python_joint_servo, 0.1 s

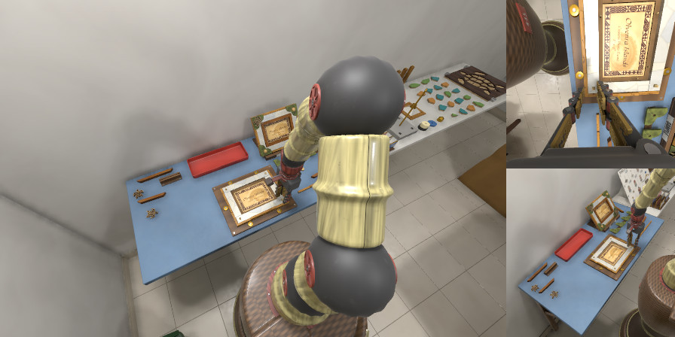R joints 31 -3 42 117 2 24 62, 347 -185 81, 1 1 -100, 100 -9 1, 27. Torso joints 268. Base. Camera 37 152 899, 50 -30 -81, -52 -86 0
arm.servo_j([0.542, -0.059, 0.736, 2.048, 0.033, 0.414, 1.089])
arm.gripper.move(0.027)
torso.move(0.268)
base.move(0.000, 0.000, 0.000)

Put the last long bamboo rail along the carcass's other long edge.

arm.servo_j([0.673, 0.011, 0.716, 1.960, 0.004, 0.450, 0.985])
arm.gripper.move(0.028)
